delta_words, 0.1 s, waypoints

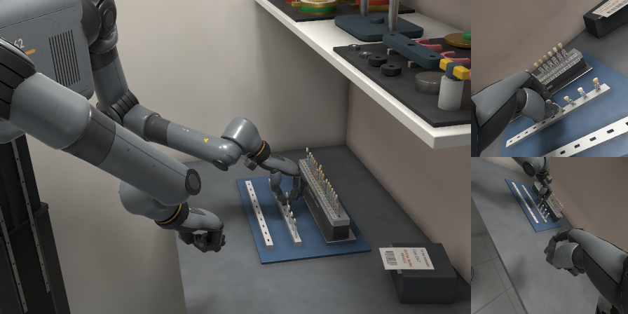R -94 647 882, 1 100 0, 78 0 62, 0, tips 36 77 95, 30 110 121, 6 41 65, -13 37 59. L 105 733 1237, 5 100 0, -98 5 -20, 8, tips 24 -40 123, 24 -54 124, 6 -76 125, -15 -76 121. Base. Camera 804, -2 44 90, 100 4 0

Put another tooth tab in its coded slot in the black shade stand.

R right 1i500500500m500500500r500500500 L up 42 tipaway 0 close 8t502486494i499512494m500500500r500500500 B500500501
